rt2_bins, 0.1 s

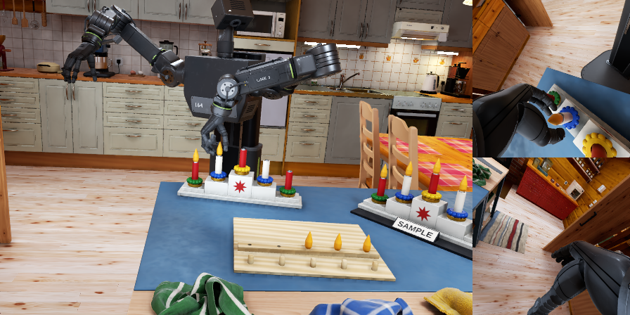R 493 -283 336, 0 0 -100, 100 0 0, 81, tips 13 -10 103, 18 89 104, 3 90 105, -11 90 102, -24 88 86. L 386 163 155, -4 38 -92, -9 92 38, 29, tips 13 -18 104, 20 -60 105, 5 -60 105, -8 -34 55, -18 -32 49. Base. Camera 1519 724 480, -88 -39 -26, -42 91 7

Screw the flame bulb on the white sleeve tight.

0 128 128 128 128 128 128 0 128 128 128 128 128 128 128 128 128 128 128 128 128 128 128 128 129 128 128 128 171 164 128 128 128 128 128 128 128 128 128 128 128 128 128 128 128 128 128 128
